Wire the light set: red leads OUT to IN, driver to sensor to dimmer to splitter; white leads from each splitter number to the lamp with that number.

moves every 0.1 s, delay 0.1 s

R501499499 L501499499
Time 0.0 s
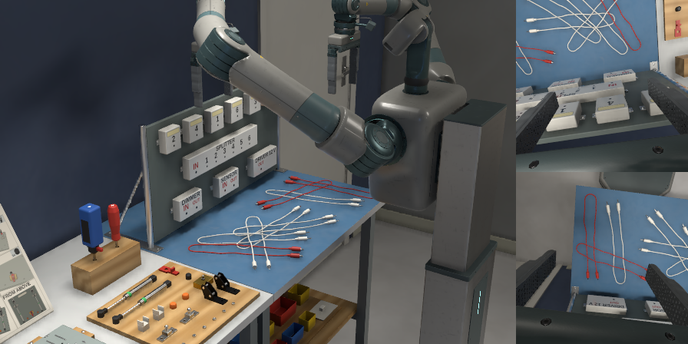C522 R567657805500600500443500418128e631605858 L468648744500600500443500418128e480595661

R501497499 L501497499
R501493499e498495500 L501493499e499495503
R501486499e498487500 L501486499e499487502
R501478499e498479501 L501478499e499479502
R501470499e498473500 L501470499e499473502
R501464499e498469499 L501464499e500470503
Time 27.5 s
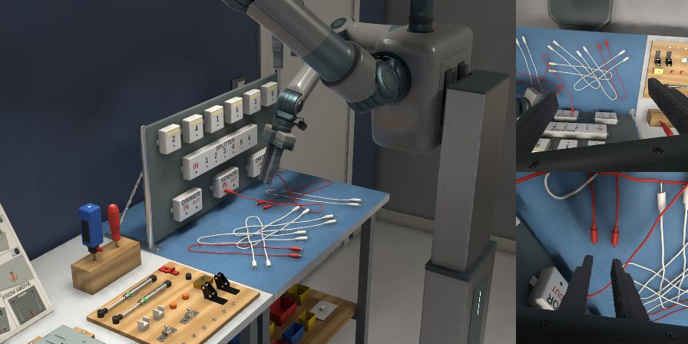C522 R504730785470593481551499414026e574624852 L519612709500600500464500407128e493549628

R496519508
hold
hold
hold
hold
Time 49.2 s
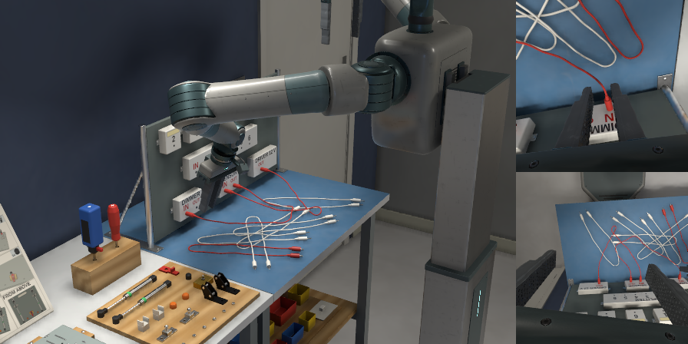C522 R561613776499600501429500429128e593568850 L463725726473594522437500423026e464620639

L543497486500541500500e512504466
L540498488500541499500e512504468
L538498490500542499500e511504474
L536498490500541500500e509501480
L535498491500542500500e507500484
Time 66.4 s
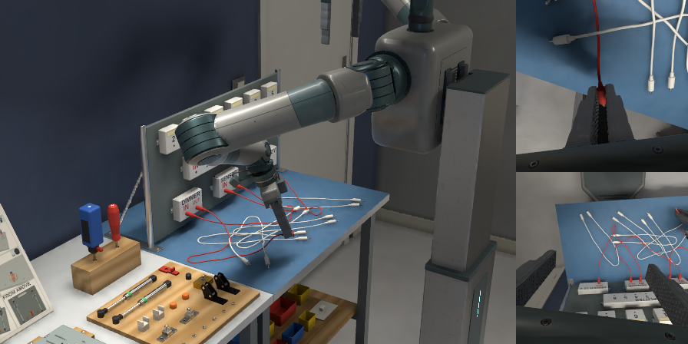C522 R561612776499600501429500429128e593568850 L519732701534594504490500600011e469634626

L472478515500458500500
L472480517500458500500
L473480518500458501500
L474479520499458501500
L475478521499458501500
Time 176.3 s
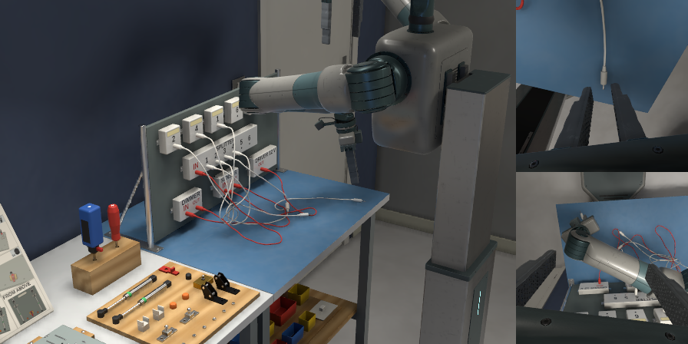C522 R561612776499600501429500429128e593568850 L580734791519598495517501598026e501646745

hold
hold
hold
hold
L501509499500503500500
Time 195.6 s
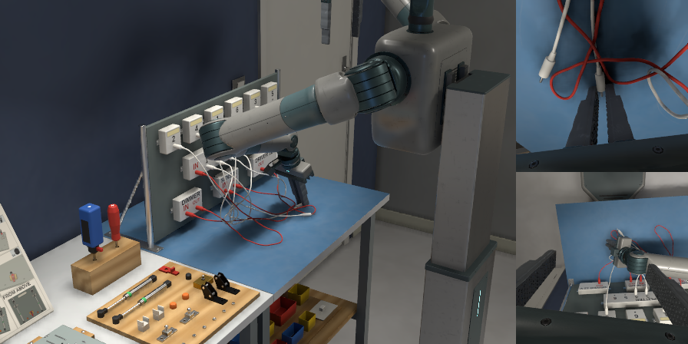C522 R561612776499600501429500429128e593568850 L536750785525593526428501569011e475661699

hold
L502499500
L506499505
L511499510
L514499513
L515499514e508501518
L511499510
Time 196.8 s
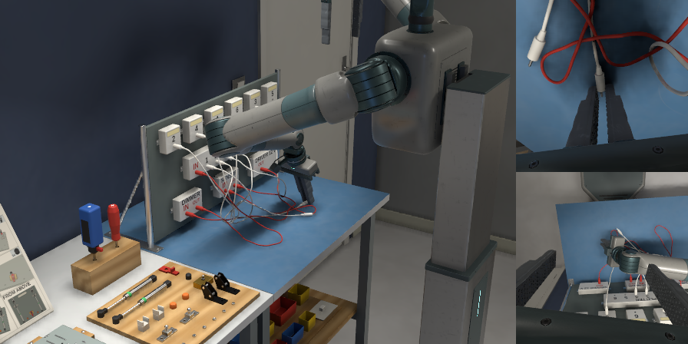C522 R561612776499600501429500429128e593568850 L541750790525593525428501569011e478662706

L501499499500500500510
L501499499500500500508
hold
hold
hold
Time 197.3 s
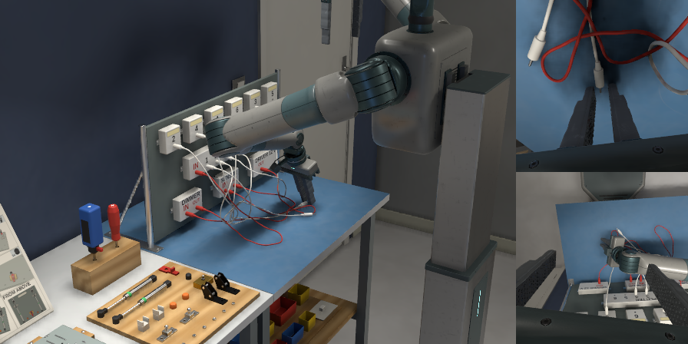C522 R561612776499600501429500429128e593568850 L541750790526593525428501569019e478662706

L498499496
L495499494
L493499492
L492500491
L492500490
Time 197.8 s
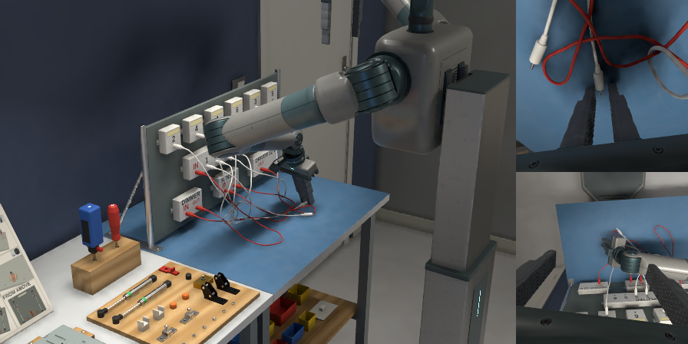C522 R561612776499600501429500429128e593568850 L540750789526593525428501569019e477662704

L492500491
L494499493
hold
hold
hold
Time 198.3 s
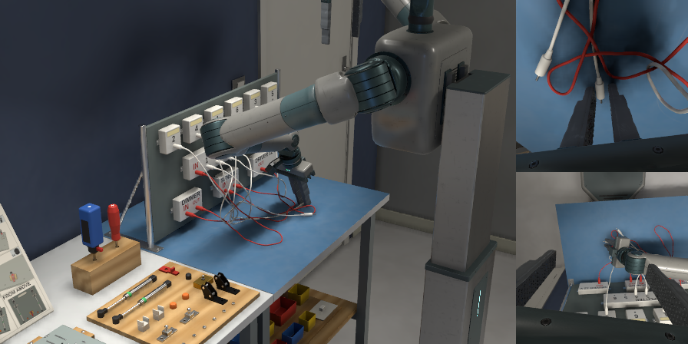C522 R561612776499600501429500429128e593568850 L537750786526593525428501569019e476661701

hold
hold
L498500497
L496500495
hold
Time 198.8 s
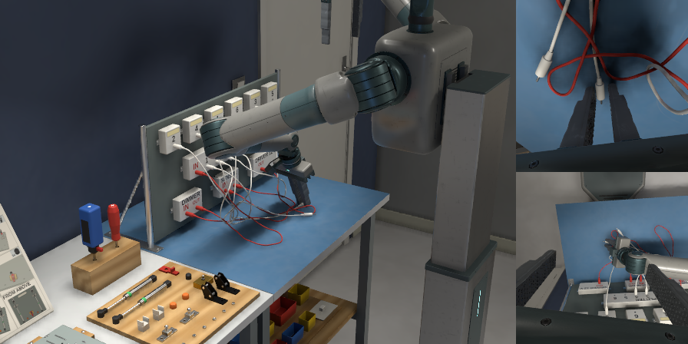C522 R561612776499600501429500429128e593568850 L537750786526593525428501569019e476661701

L498499496
hold
hold
hold
L501499499500500500481
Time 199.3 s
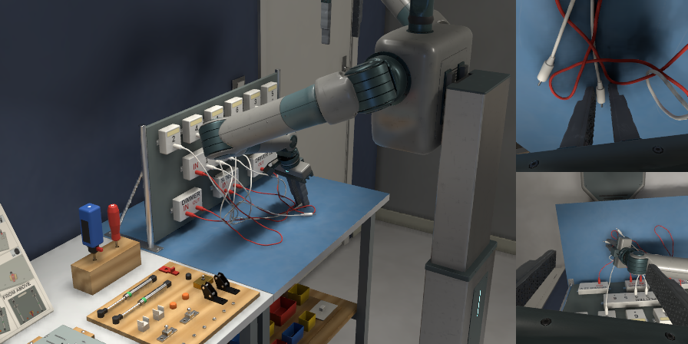C522 R561612776499600501429500429128e593568850 L536750785526593525428501569019e475661699

hold
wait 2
L501496499
L500482499501497500500
L499465499501492500500
L496448498500483500500
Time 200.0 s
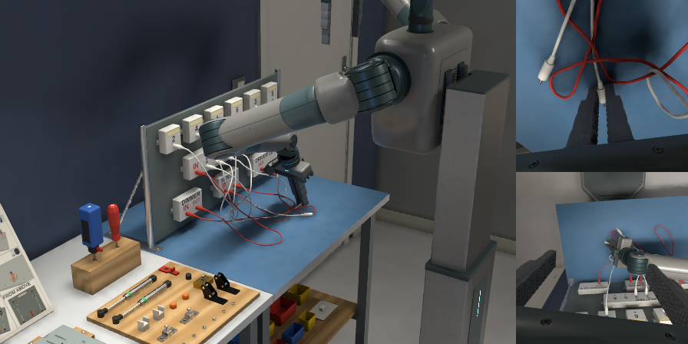C522 R561612776499600501429500429128e593568850 L536749785525593526428501569010e475660699

L494440497500474500500e488478491
L491440496500468500500e490481492
L490445496500464500500e493486494
L490452496501462500500e496492497
L489458497501461500500
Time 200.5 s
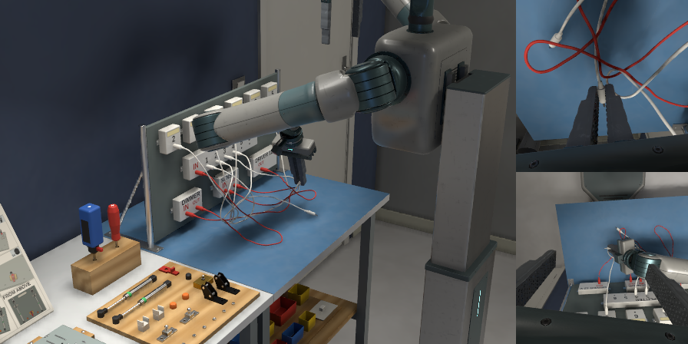C522 R561612776499600501429500429128e593568850 L534728784516593533410500543010e471654696

L490462497501461500500
L490465497501461500500
L490467496500461500500
L489468496500460500500
L488469497501460500500
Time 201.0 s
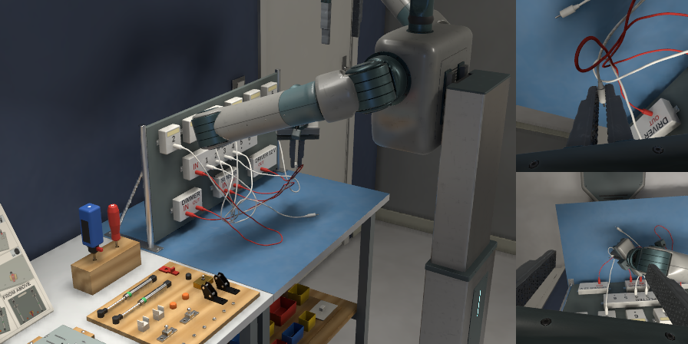C522 R561612776499600501429500429128e593568850 L529713783498593537400500492010e471653698

L487470498501460500500e508496524
L486471499501461501500e508494526
L483471500500461501500e506483528
L478473503500461501500e502469528
L471476508500462501500e498456525
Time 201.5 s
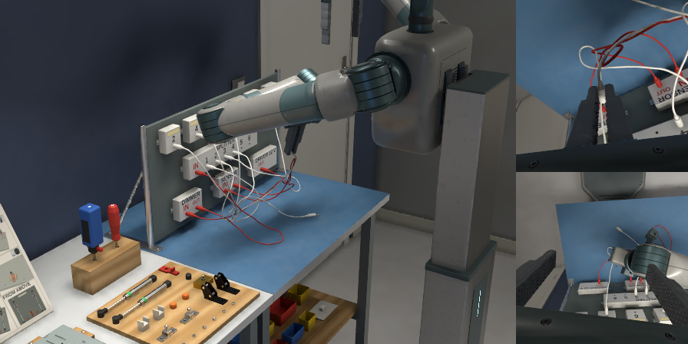C522 R561612776499600501429500429128e593568850 L524702782479593531418501443010e474651707

L459487517500470500500e493449514
L449498527500480500500e492460504
L445510537501489500500e495478500
L450517544501495500500e501493505
L466520545
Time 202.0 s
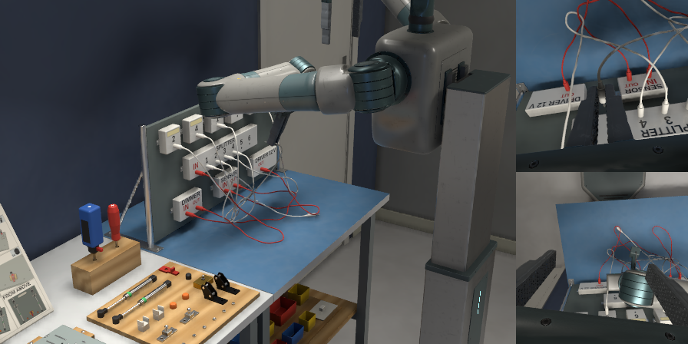C522 R561612776499600501429500429128e593568850 L508698790469593521444500417010e473636713

L484520541
L496516528
hold
hold
L501500501
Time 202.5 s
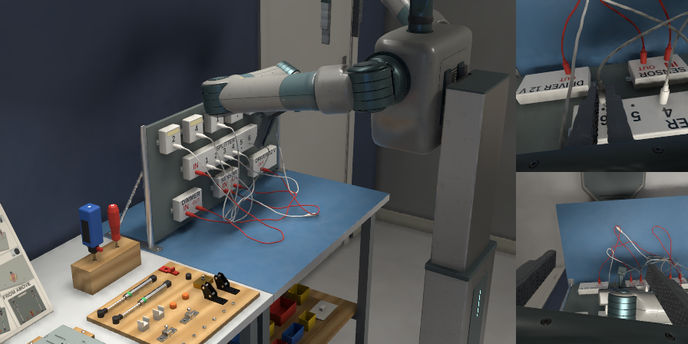C522 R561612776499600501429500429128e593568850 L500705804468593520446500416010e476638719

hold
hold
hold
L500499500
L499499500
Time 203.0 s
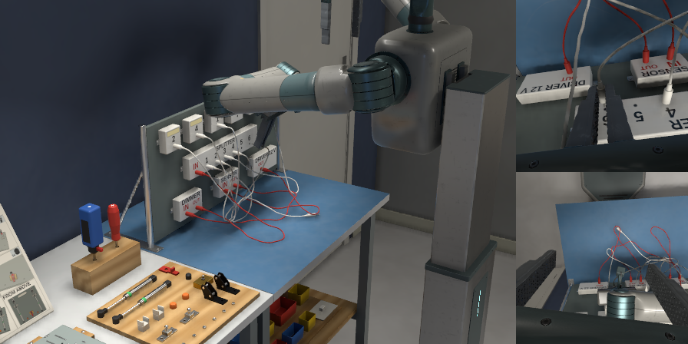C522 R561612776499600501429500429128e593568850 L500705805468592521446500416010e476638719

L497499501
L495499502
L494499503
L494499503
L494499503
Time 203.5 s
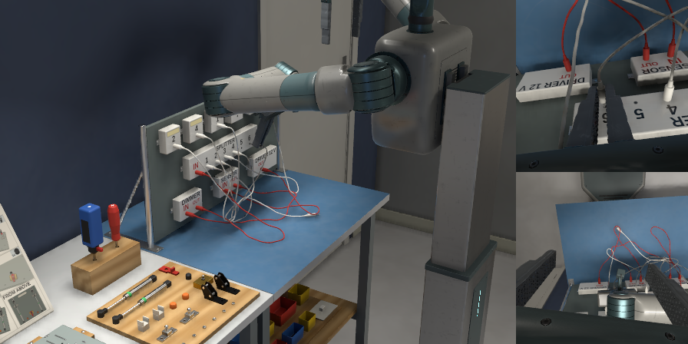C522 R561612776499600501429500429128e593568850 L498706806468593521446500416010e476638719

L494499503
L494498504
L493498505
L492498505
L492498506
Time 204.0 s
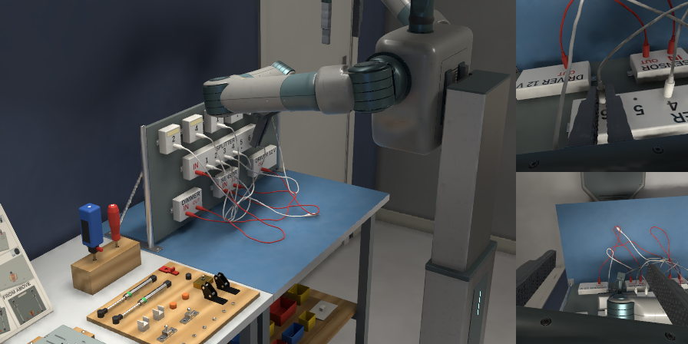C522 R561612776499600501429500429128e593568850 L497706807469593520446500416010e476638719

L491497506
L489497507
L488497508
L488497508
L500500500501500500500
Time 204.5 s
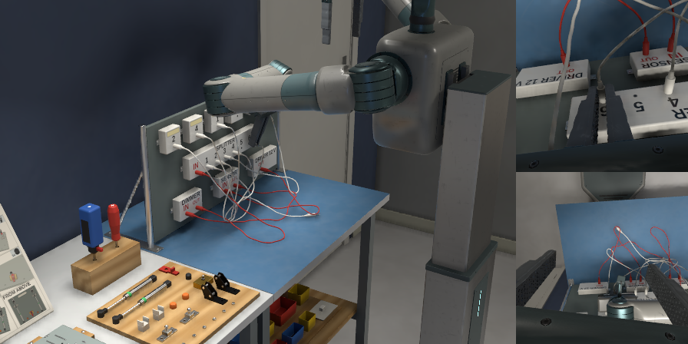C522 R561612776499600501429500429128e593568850 L495705808470594519446500416010e477638720

L500499500502500502500
hold
hold
hold
hold
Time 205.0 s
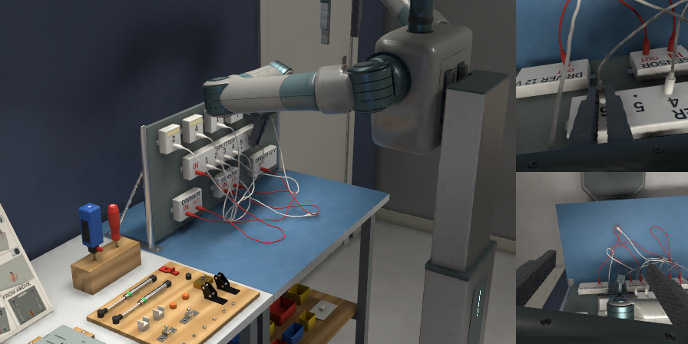C522 R561612776499600501429500429128e593568850 L495706808470593520446500416010e476638720

L501499499500500500500
hold
hold
hold
hold
hold
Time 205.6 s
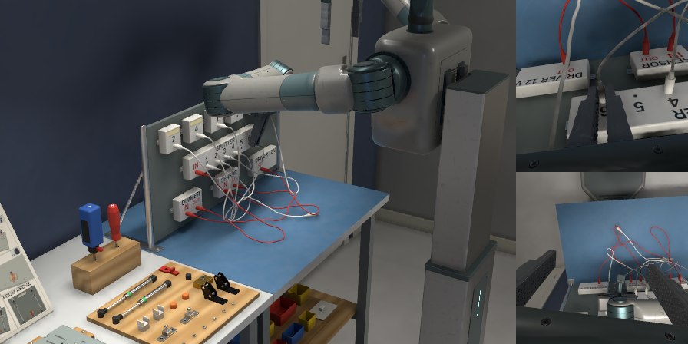C522 R561612776499600501429500429128e593568850 L495706808469593519446500416010e476638720

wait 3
L501499499500500500516
hold
hold
L500499498
L502494497501500501500
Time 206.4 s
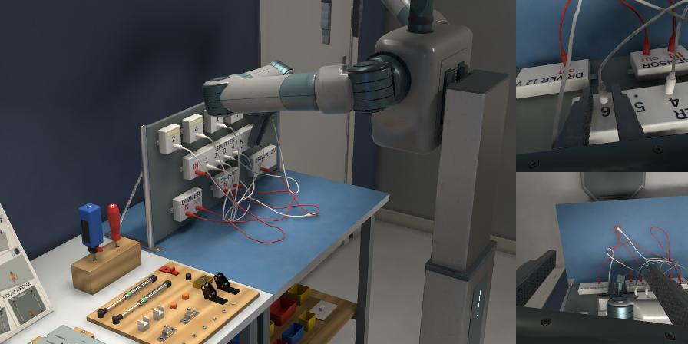C522 R561612776499600501429500429128e593568850 L496706808469593519446500416026e477638720

L507486494502500501500
L518477488
L533472479
L544475470500506500500
L548486465499516499500e493493490
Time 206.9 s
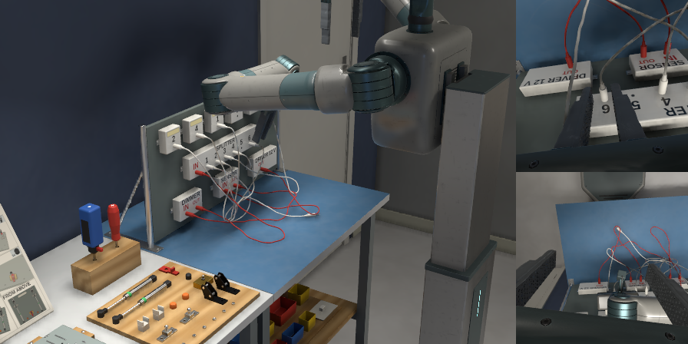C522 R561612776499600501429500429128e593568850 L501699804469593521446501416026e476636719

L545497464497526497500e490496483
L537506466496533496500
L530512470495537496500
L526514473495539496500
L523515476495539497500
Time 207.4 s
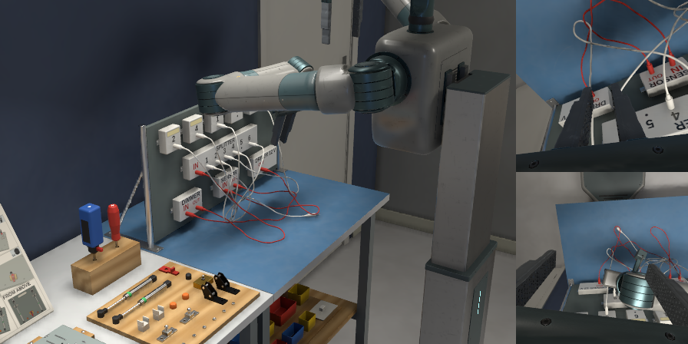C522 R561612776499600501429500429128e593568850 L517699792480594527419500441026e472635713

L521515477495539497500
L520516478495539498500
L519516479495539498500e493498483
L518517479494539499500
L517516480494539500500
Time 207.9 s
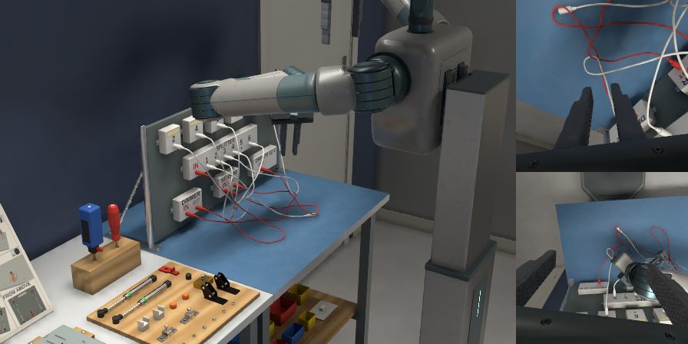C522 R561612776499600501429500429128e593568850 L524706784498596526401500490026e469636705

L517517481494540501500
L517517481495540501500
L516518481495540501500
L516518481495539502500
L516519480495539503500
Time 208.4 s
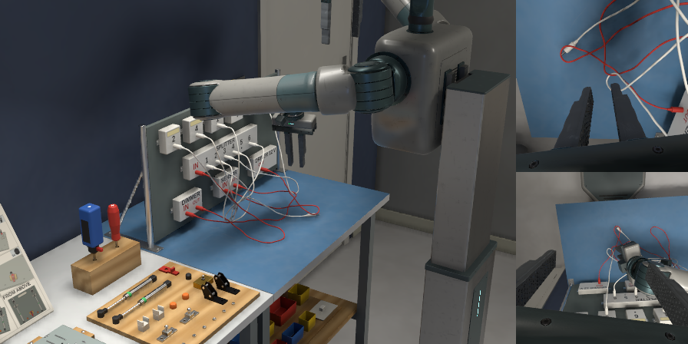C522 R561612776499600501429500429128e593568850 L531713777508598517409500541026e468635703

L516521480495539503500
L516523480496539504500e506500514
L516525480496539504500
L516529480497539504500
L516534480497539505500
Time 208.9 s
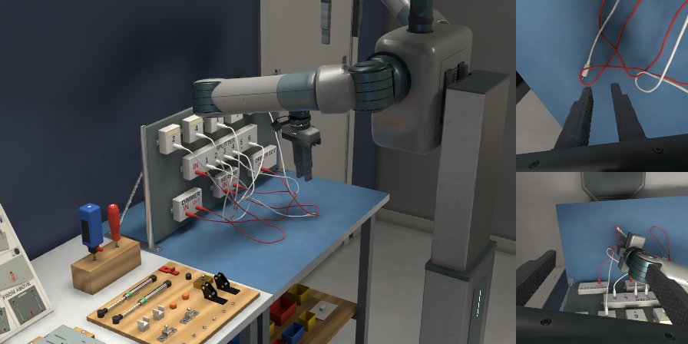C522 R561612776499600501429500429128e593568850 L536721769509599506442500581026e470635708

L514539483498535504500
L511542486498528504500
L507536490499519503500
L504524494
L502511497
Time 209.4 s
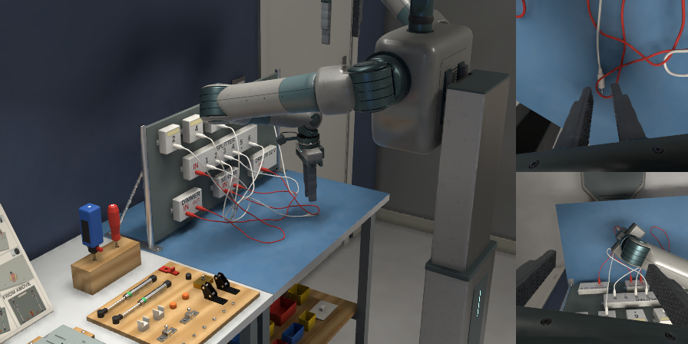C522 R561612776499600501429500429128e593568850 L541736764506600500478501598026e474641713

hold
hold
hold
hold
L512506501500500500493
L523514503
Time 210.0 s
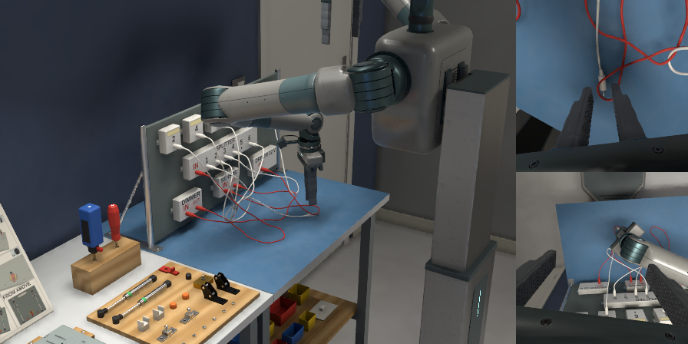C522 R561612776499600501429500429128e593568850 L541738764505600500480501598026e475643714

L532523505
L533527506
L528528505
L519525502
L505518499
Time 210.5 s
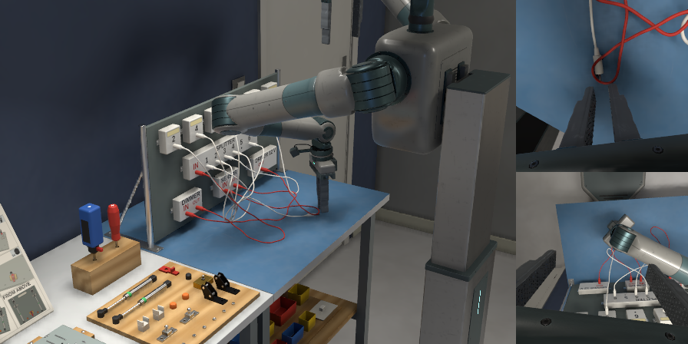C522 R561612776499600501429500429128e593568850 L552747766505600500480501598019e481651720

L493510497
L485503496
L482500495
L480499495
L480499495
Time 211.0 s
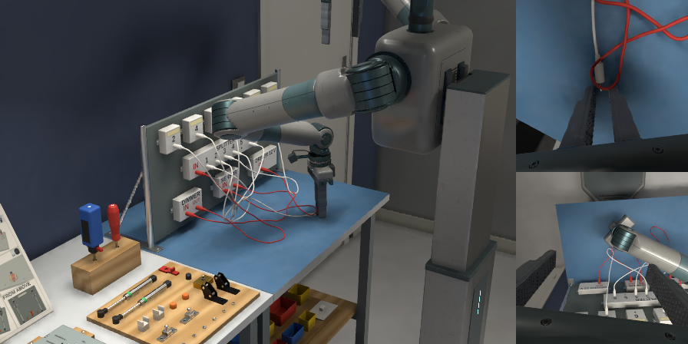C522 R561612776499600501429500429128e593568850 L549751765505600500480501598019e481654719

L480499495
L481499495
L486499496
hold
hold
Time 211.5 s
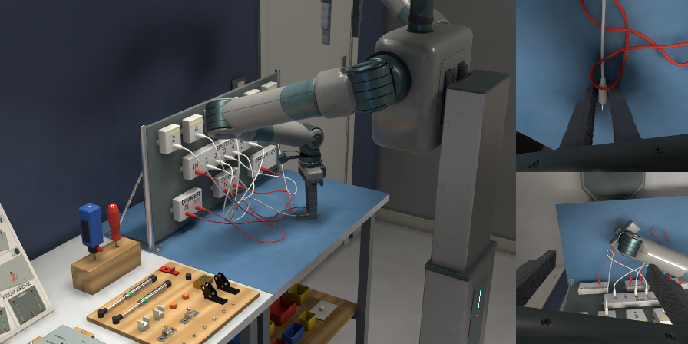C522 R561612776499600501429500429128e593568850 L542750764505600500480501598019e478652714

hold
hold
L500500499500500500481
hold
hold
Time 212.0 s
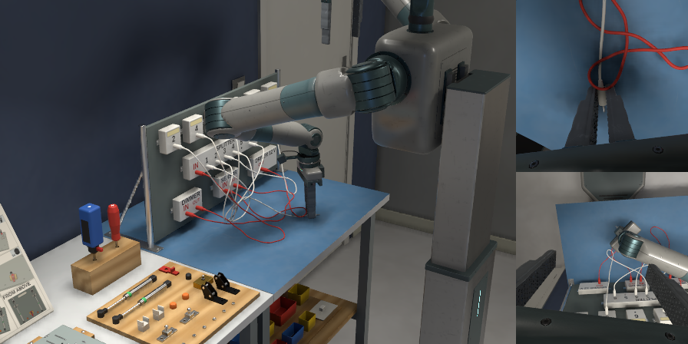C522 R561612776499600501429500429128e593568850 L541750764505600500480501598011e477651713

hold
L500497499
L499482499500497500500e495487500
L498464500500492500500e491476499
L494446502500483500500e486466495
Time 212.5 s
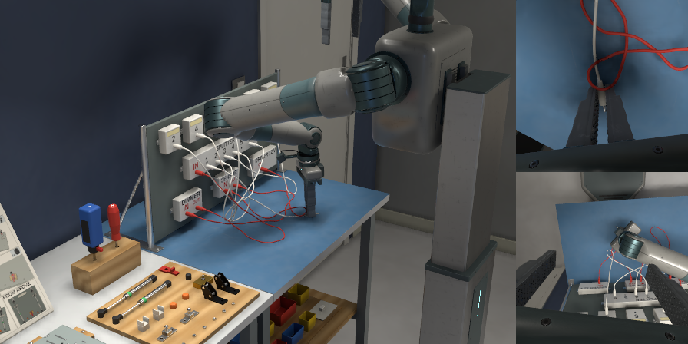C522 R561612776499600501429500429128e593568850 L541748764505600500479501598011e477651713

L491436504500474500500
L488434505500467500500
L486437505500463499500
L486442505500461499500
L485446505500460499500
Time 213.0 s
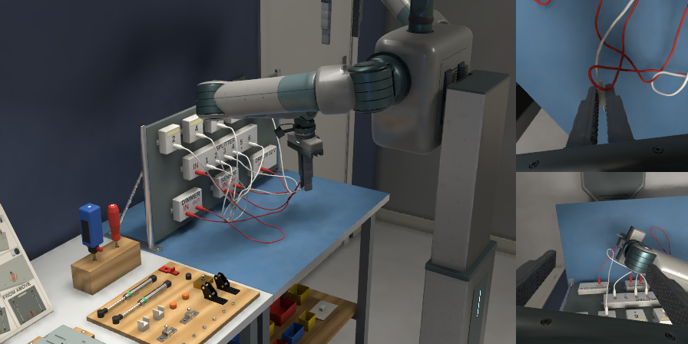C522 R561612776499600501429500429128e593568850 L537725766505600503445501583011e472638710

L485450505500460500500
L485453506500461500500
L486455506500461500500
L486456506500461500500e494474493
L485457506500460500500
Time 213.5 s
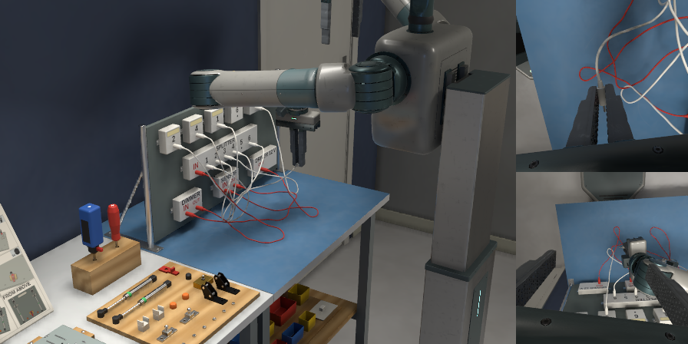C522 R561612776499600501429500429128e593568850 L531706768504600505410501544011e468629706

L485458506500460500500
L485459506501460500500
L484460506501461500500
L484460506501461500500
L483460507500461500500
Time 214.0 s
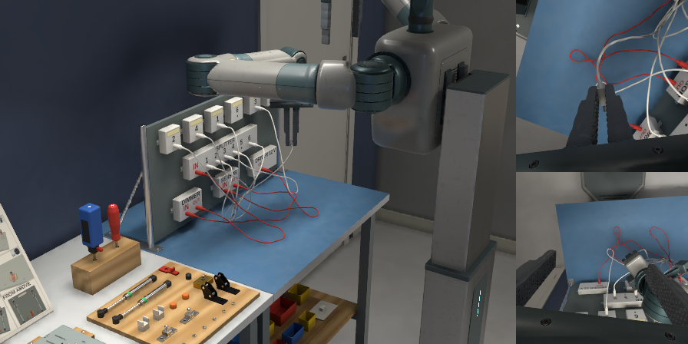C522 R561612776499600501429500429128e593568850 L524691771500600507400501492011e467619704

L482461508500460500500
L480462509500460500500
L479463510500460501500e502472500
L476465512500461501500
L469470516500462501500
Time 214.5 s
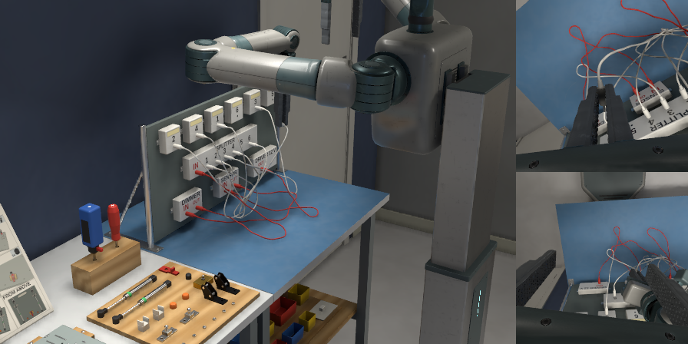C522 R561612776499600501429500429128e593568850 L517676775497600506418501443011e467609703

L462478522501465500500
L453495528501474500500
L448512532
L450522530
L457522526
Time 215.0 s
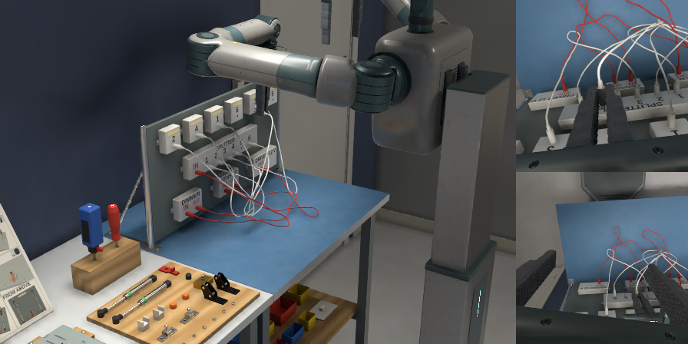C522 R561612776499600501429500429128e593568850 L500672784495600504445501417011e468605704

L472516517
hold
hold
hold
hold
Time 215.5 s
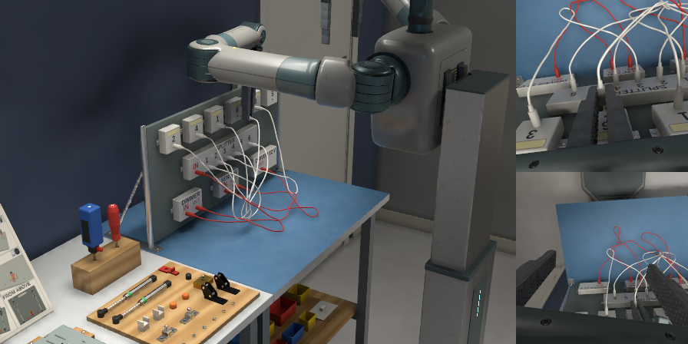C522 R561612776499600501429500429128e593568850 L491677790494600505446501416011e468610706

hold
hold
hold
hold
L501499499
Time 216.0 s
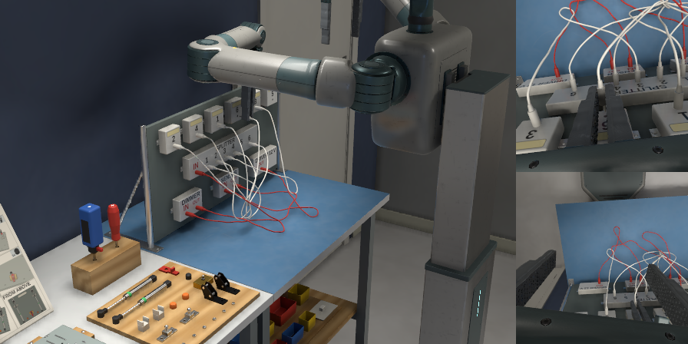C522 R561612776499600501429500429128e593568850 L491678790494600505445501416011e468610706

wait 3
L501499500
L499499501
L498499502
L496499502
L495499503
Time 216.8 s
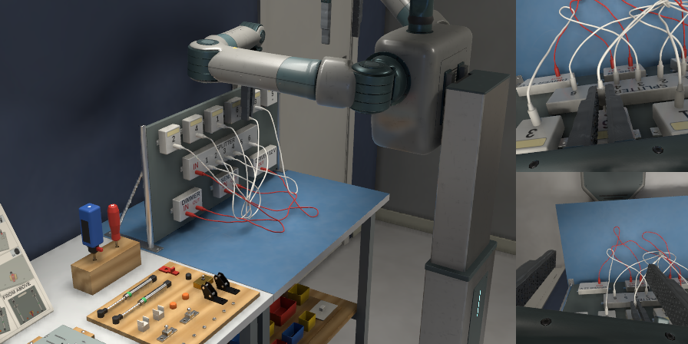C522 R561612776499600501429500429128e593568850 L491678791494600505445501416011e468610707

L495499503
L495499503
L495499503e502498505
L494499504
L493498505
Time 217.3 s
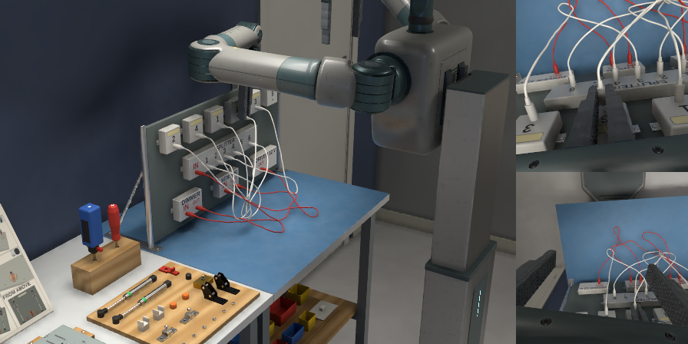C522 R561612776499600501429500429128e593568850 L489678792494600505446501416011e468610707

L492498505
L492498506
L492498506
L491498507
L489498508
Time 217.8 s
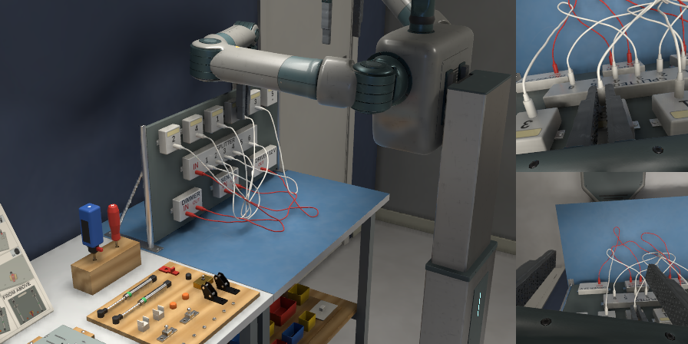C522 R562612775499600501429500429128e593568850 L487678793496600503445501416011e469610708

L487498509
L488498508
L500500501501500501500
L500499501
hold
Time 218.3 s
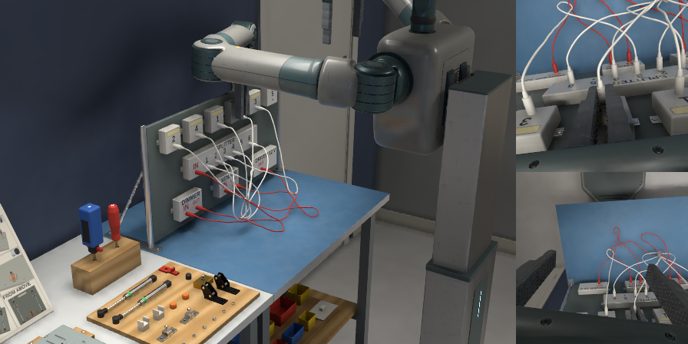C522 R562612775499600501429500429128e593568850 L486678793496600503445500416011e469610709

hold
hold
hold
L502499499500500500500
hold
